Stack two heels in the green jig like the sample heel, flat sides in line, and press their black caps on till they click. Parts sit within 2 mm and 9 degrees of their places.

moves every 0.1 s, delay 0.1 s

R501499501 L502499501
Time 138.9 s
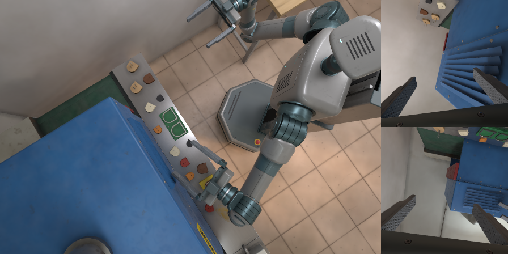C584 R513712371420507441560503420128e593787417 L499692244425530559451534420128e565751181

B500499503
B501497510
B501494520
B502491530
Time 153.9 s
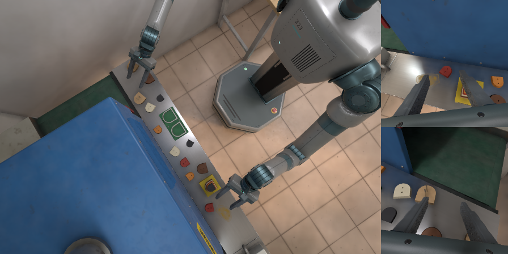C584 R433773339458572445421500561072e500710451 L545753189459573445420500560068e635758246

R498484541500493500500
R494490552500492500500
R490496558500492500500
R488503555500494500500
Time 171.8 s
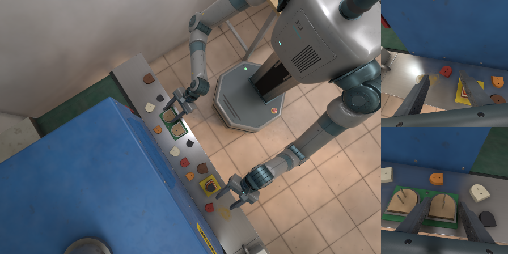C584 R478781297441572462446500584067e518750407 L545753189459573445420500560068e635758246

R491471553501500498500
R483476560502500498500
R477483563502499498500
R473488563502499498500
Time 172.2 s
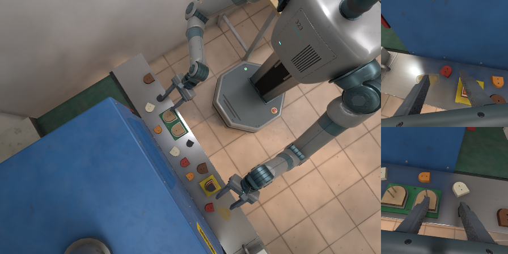C584 R474772314443573463446500584067e513743424 L545753189459573445420500560068e635758246

R469493562e492463564
R466499561501500498500e495460562
R463504560e499460559
R463509554e502464550
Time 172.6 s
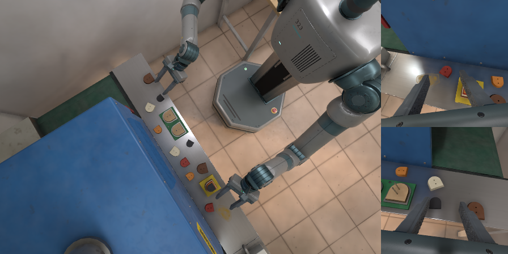C584 R464770334445575464445500583067e511730445 L545753189459573445420500560068e635758246

R465514546
R469516533
R476517520
R484514509
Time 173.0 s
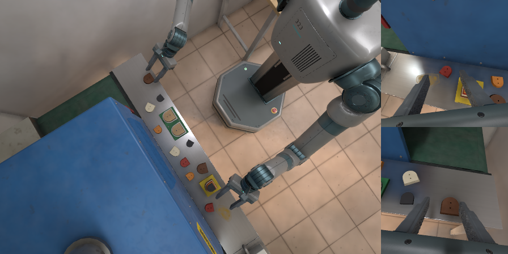C584 R452775349446576464445500583067e512722455 L545753189459573445420500560068e635758246

hold
hold
hold
R501499500
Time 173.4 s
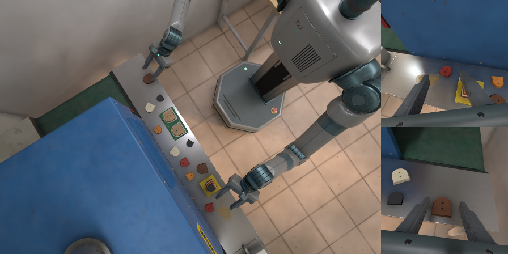C584 R449778350445576464445500583067e513723455 L545753189459573445420500560068e635758246

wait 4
R501498499
hold
hold
hold
R497508496500500500504
R494517493
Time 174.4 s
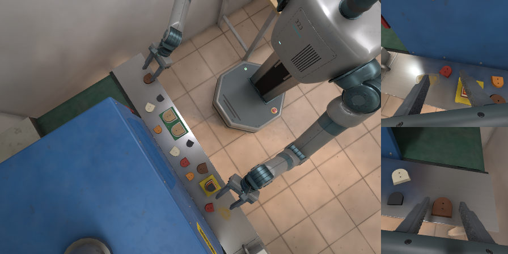C584 R449778350445576464445500583068e513723455 L545753189459573445420500560068e635758246

R492524493
R494525495
R497521497
R500516499
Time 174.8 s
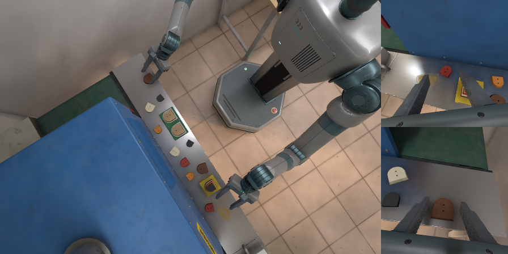C584 R446786348446576464445500583071e514728451 L545753189459573445420500560068e635758246

R501509500
hold
R501500500
hold
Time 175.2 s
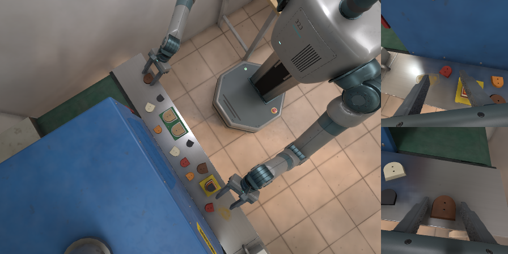C584 R446789348445576464445500583071e514729451 L545753189459573445420500560068e635758246

hold
R501498500500500500460
R501499500500500500460
R501499500500500500460
R501499500500500500490
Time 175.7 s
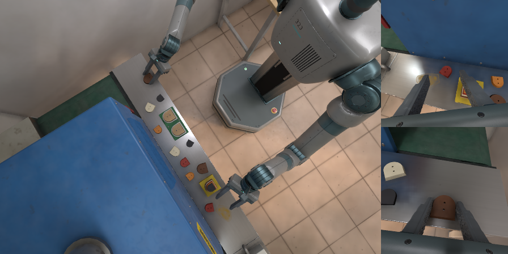C584 R446789348446576464445500583053e514729451 L545753189459573445420500560068e635758246

R502494498500500500490
R503486495500500501490
R508477487
R514470477
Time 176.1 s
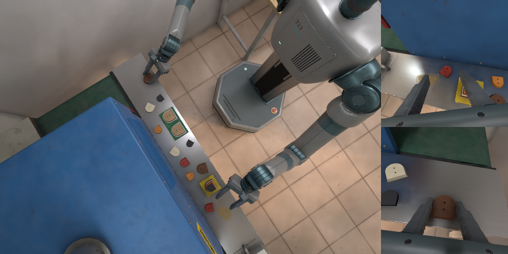C584 R447786346445575464445500583053e514729450 L545753189459573445420500560068e635758246

R520468465500500500500e488508474
R525469456
R528471450
R530474447
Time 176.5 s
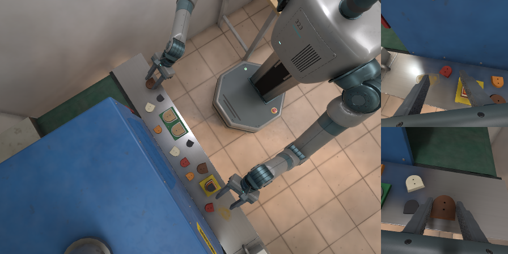C584 R454776333445575464445500584053e510732440 L545753189459573445420500560068e635758245

R531476446
R532479445
R532482444e496518438
R532485444e498515437
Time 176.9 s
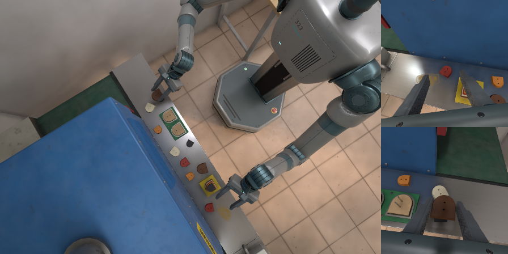C584 R465769315445575464445500584053e509740421 L545753189459573445420500560068e635758245

R531489446e500513439
R528494452500501500500e503512445
R523499461
R517504472
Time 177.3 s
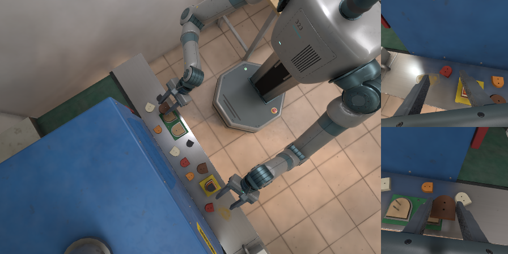C584 R474767298445575464446500584053e510744403 L545753189459573445420500560068e635758246

R510506484
hold
R503502498
R501500500
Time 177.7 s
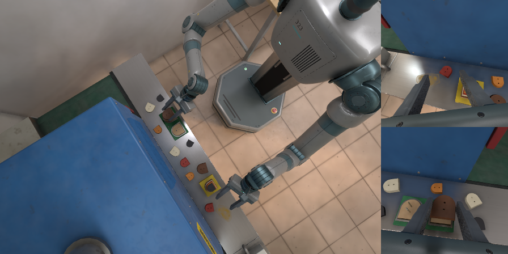C584 R476769294445575464446500584053e511745398 L545753189459573445420500560068e635758246

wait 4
R500499502
hold
R500499502
hold
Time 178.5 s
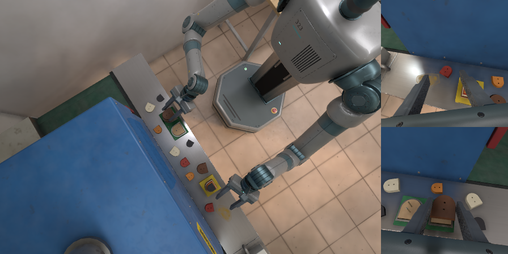C584 R476769294445575464446500584053e511745398 L545753189459573445420500560068e635758246

hold
R500500501
R500503501
R500505501500499500500
R501506500
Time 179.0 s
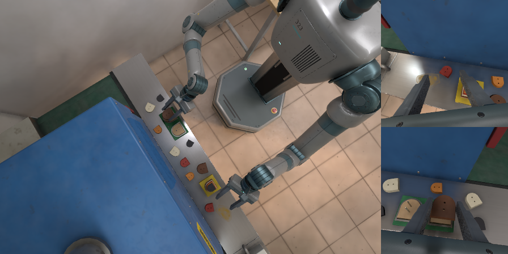C584 R476770294445576464446500584053e511746399 L545753189459573445420500560068e635758246

R501506500
R501506500
R501506501
R501506501
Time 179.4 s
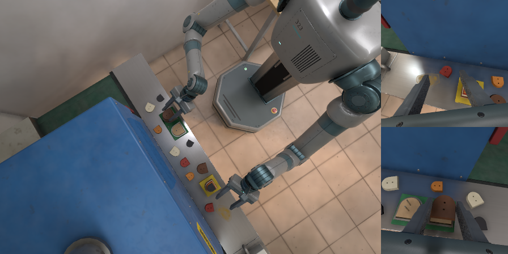C584 R476772294445576464445500583053e512746400 L545753189459573445420500560068e635758246

R501507501
R501507501
R501507500
R500507500
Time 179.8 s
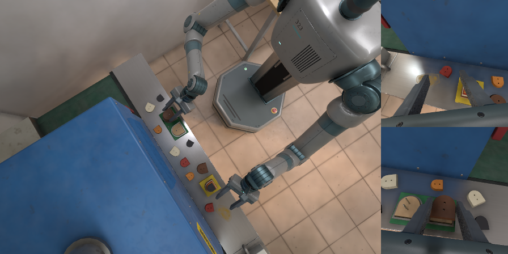C584 R476775294445576464445500583053e513747400 L545753189459573445420500560068e635758246

R500507501
R500506501
R501506501
R501506501
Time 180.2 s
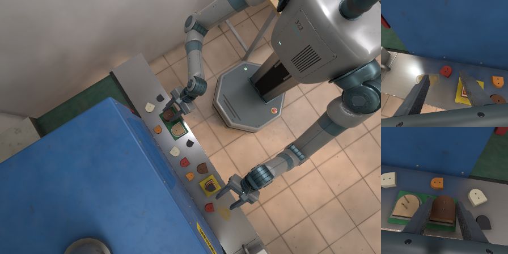C584 R476777294445576464445500584053e514748401 L545753189459573445420500560068e635758246

R501506501
R501507501
R501507501
R501507500
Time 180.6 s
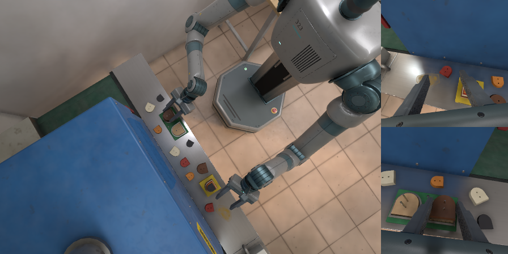C584 R476780294445576464445500584053e515748401 L545753189459573445420500560068e635758246

R501506500
R501506500
R500506501
R500505501
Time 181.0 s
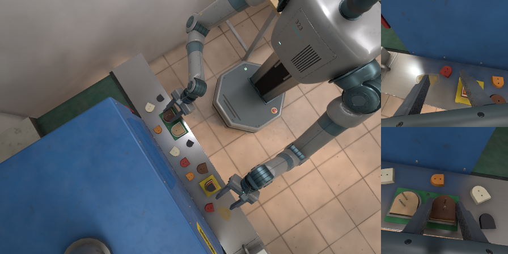C584 R476782294445576464445500583053e516749401 L545753189459573445420500560068e635758246

R500504501
hold
hold
hold
R501500501500500500519
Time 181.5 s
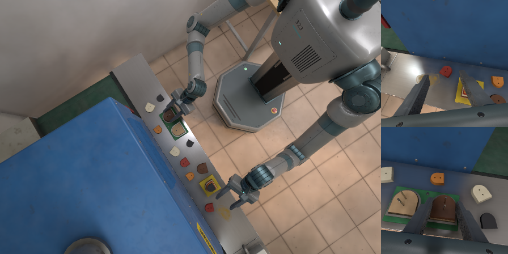C584 R476783294445575464445500584053e516749402 L545753189459573445420500560068e635758246

hold
hold
hold
R501493500
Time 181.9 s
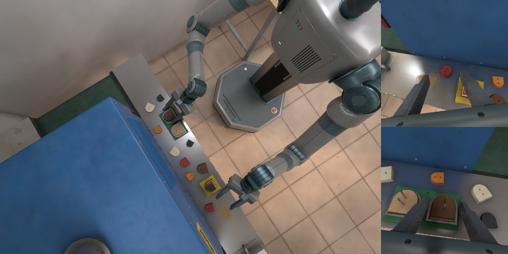C584 R476784294445576464445500584072e516749402 L545753189459573445420500560068e635758246

R503484501e493495498
R507471498500497500500
R512459495500493500500
R519453486499487500500
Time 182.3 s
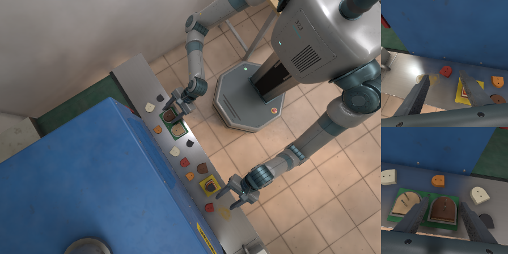C584 R478776294446576462443500582072e513747401 L545753189459573445420500560068e635758246

R524453477499482501500
R528460470499479501500
R529469465500477501500e482484482
R530478462499477500500e484485481
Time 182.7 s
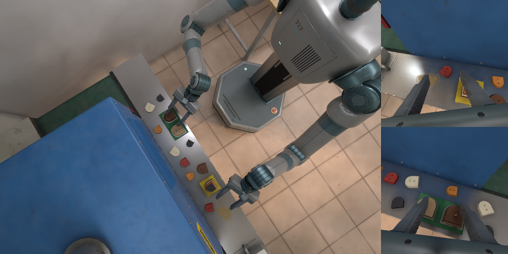C584 R486762285455575451426500567072e508743397 L545753189459573445420500560068e635758246

R530485460499476500500
R530491459499476500500
R529495458499476501500
R529499457499476501500
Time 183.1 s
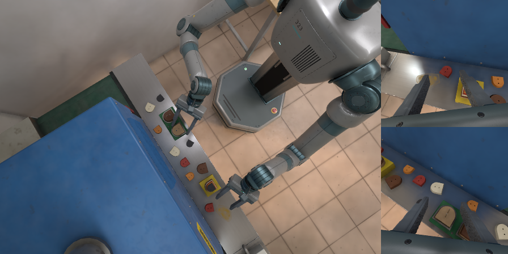C584 R496759271470574440411500545072e504739390 L545753189459573445420500560068e635758245

R530503456499476500500
R529506456498476500500
R529509456498476500500
R528512455498477500500
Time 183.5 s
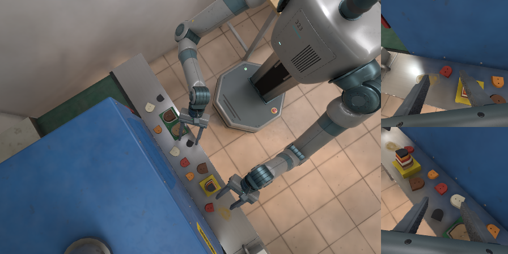C584 R506761256487573433402500519072e503736382 L545753189459573445420500560068e635758245

R529515454499477500500
R528519453499477500500
R528522452499476500500
R526524454498478500500
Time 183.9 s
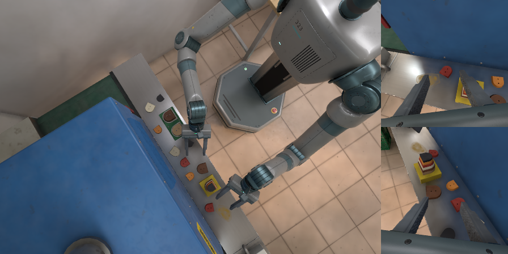C584 R515767240505573432400500492072e503733370 L545753189459573445420500560068e635758245

R523526459498481500500
R518524467499486500500
R512521476
R507515485500496500500
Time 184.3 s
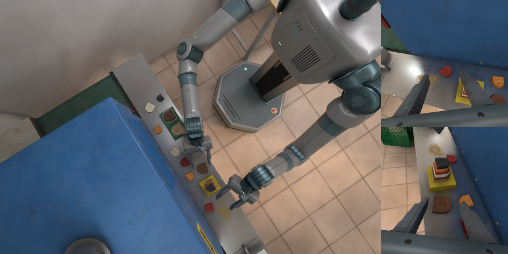C584 R522776228518572433403500474072e507731358 L545753189459573445420500560068e635758245

hold
hold
R500500501
hold
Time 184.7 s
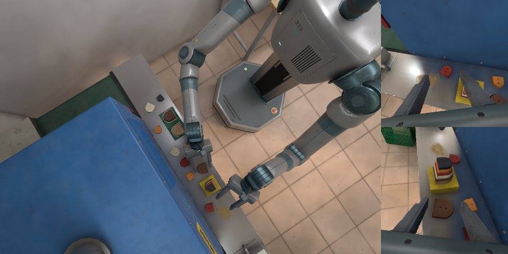C584 R522778226519572433404500473072e508731356 L545753189459573445420500560068e635758245

hold
R501508495
R502517490
R503524488
R502525491
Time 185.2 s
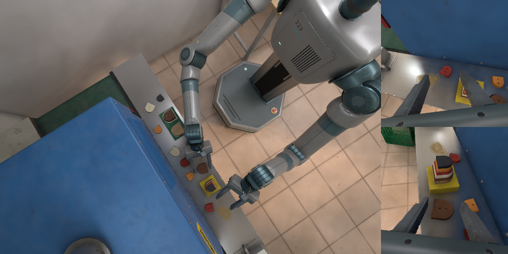C584 R523782223519572433404500473072e510732353 L545753189459573445420500560068e635758245

R502521496
R501516499
hold
R500503501
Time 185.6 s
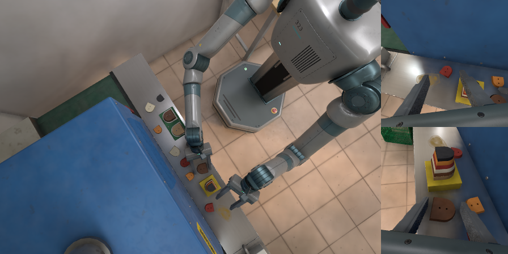C584 R523789222519572433404500473072e513734351 L545753189459573445420500560068e635758245

hold
hold
hold
R500499501500501500460
R501499501500501500460
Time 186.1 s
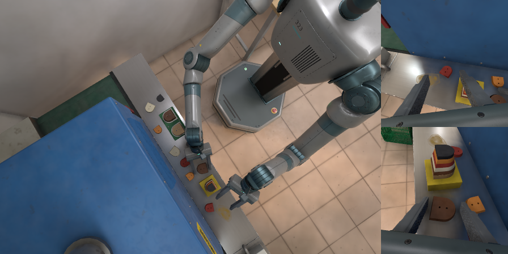C584 R523789222519572433404500473072e513734352 L545753189459573445420500560068e635758245

R501498501500500500460
R501498501499500500490
R500497502499500500490
R498491505500500500490
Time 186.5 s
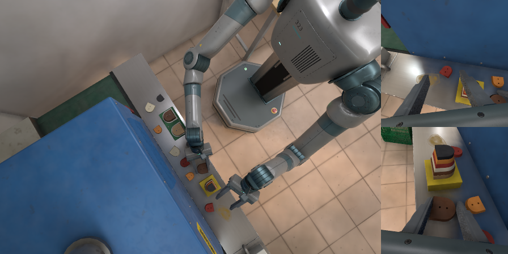C584 R523789221519572433404500473054e513734352 L545753189459573445420500560068e635758245

R495482509500499500500e488491506
R489473519500495500500
R483468529500491500500
R477468540500488500500
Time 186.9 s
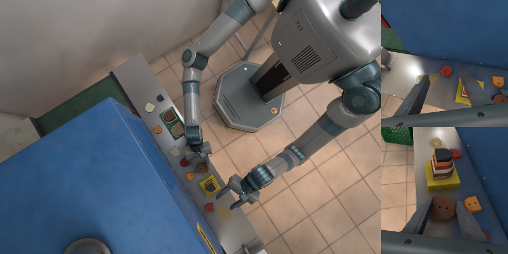C584 R521784225520572434404500471054e508731356 L545753189459573445420500560068e635758246

R473469547500486500500
R470473552500486500500
R468475554500486499500
R468478555500487499500
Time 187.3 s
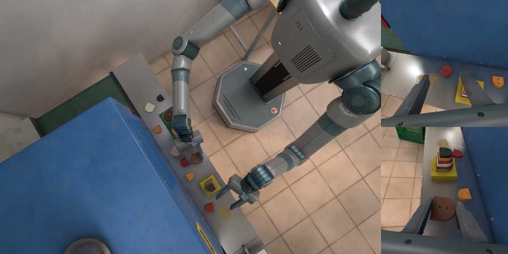C584 R512774240529572437410499457054e497725369 L545753189459573445420500560068e635758246

R468481556500488499500
R467484556500491500500
R467487556
R470491551
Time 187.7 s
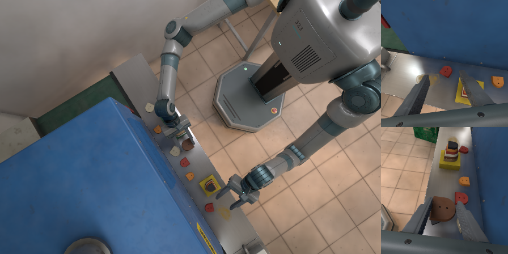C584 R500768258537572441416500446054e491721383 L545753189459573445420500560068e635758246

R474496545e492493536
R481502534e495495526
R487506523
R493507513
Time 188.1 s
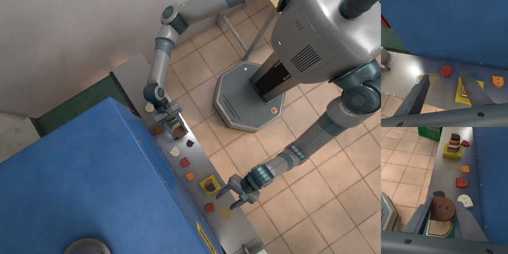C584 R492767272538572442416500445054e489719394 L545753189459573445420500560068e635758246

hold
hold
hold
hold
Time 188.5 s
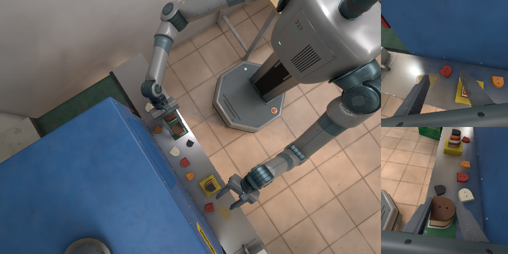C584 R490769274538572442416500445054e489720395 L545753189459573445420500560068e635758246

hold
hold
R501498500
hold
hold
R501499500
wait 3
R501500501
R501503501
R501505501
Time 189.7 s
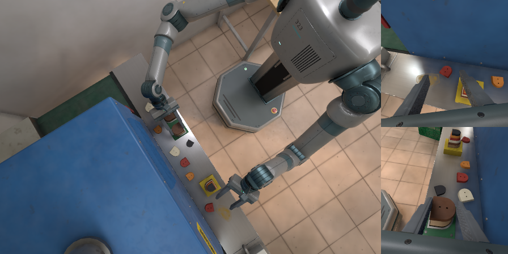C584 R490769274538572442416500445054e489720395 L545753189459573445420500560068e635758246

R501506501
R501506501
R500506501
R500507500
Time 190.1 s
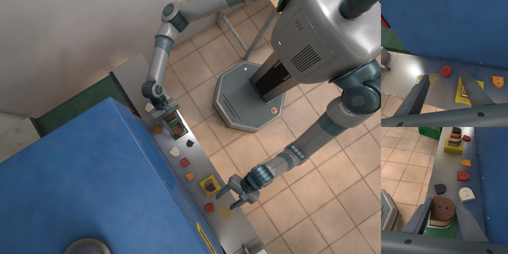C584 R491771274538572442416500445054e490721395 L545753189459573445420500560068e635758246

R500507500
R501507501
R501506501
R501506501
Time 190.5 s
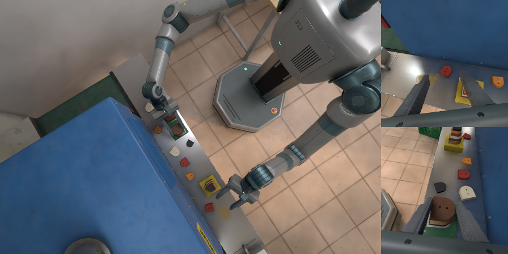C584 R490774274538572442416500445054e491722394 L545753189459573445420500560068e635758246

R501506501
R501507501
R501507500
R500506500
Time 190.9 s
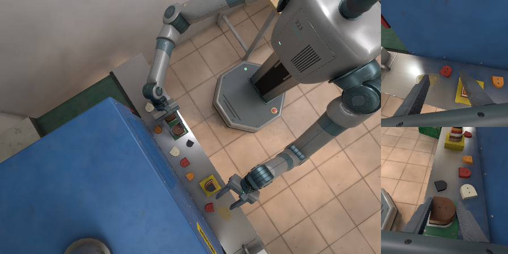C584 R491777274538572442416500445054e491723394 L545753189459573445420500560068e635758246

R500506500
R501506501
R501506501
R501506500
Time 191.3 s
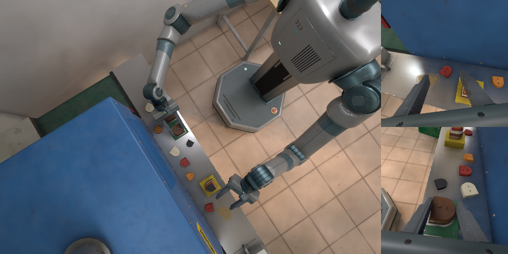C584 R490779274538572442416500445054e492724394 L545753189459573445420500560068e635758246

R501507500
R501507500
R501507501
R501506501
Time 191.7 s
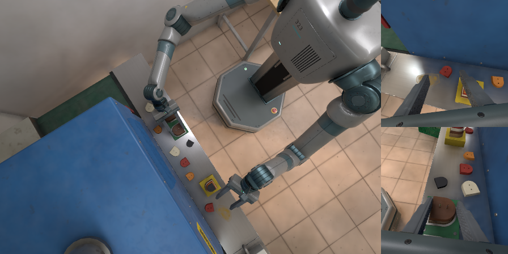C584 R491782274538572442416500445054e493725393 L545753189459573445420500560068e635758246

R501505501
R501504500
hold
hold
